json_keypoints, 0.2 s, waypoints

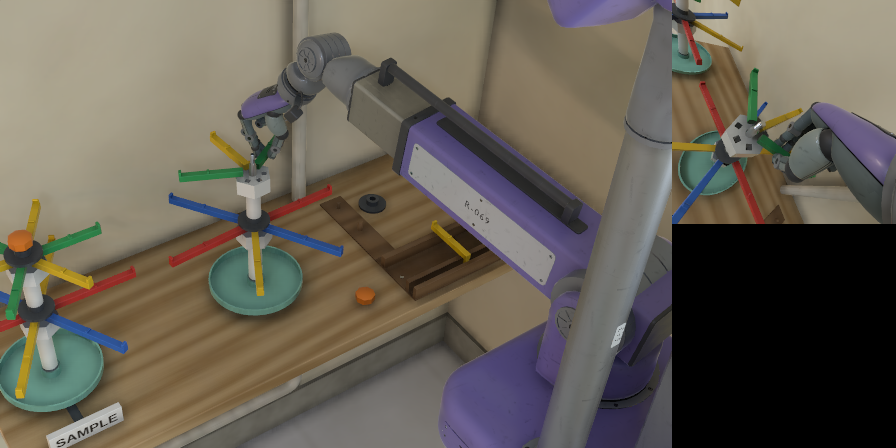R 692 135 278, -2 -7 -100, 84 55 -6, 7, tips 14 36 122, 23 57 122, 7 58 123, -8 29 64, -17 31 56. Base. Camera -457 808 1297, 61 -44 -66, -56 -83 3
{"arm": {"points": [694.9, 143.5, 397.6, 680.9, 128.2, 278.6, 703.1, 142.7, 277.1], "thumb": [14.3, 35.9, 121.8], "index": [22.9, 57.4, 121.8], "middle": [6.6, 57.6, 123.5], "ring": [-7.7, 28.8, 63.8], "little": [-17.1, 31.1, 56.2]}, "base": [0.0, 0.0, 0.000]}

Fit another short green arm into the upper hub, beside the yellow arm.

{"arm": {"points": [703.4, 153.4, 397.6, 696.4, 137.7, 278.4, 709.3, 152.9, 277.3], "thumb": [17.4, 57.9, 111.9], "index": [21.7, 48.7, 118.9], "middle": [5.3, 43.7, 116.5], "ring": [-7.9, 28.9, 62.5], "little": [-16.4, 30.9, 57.6]}, "base": [0.0, -0.1, 0.000]}
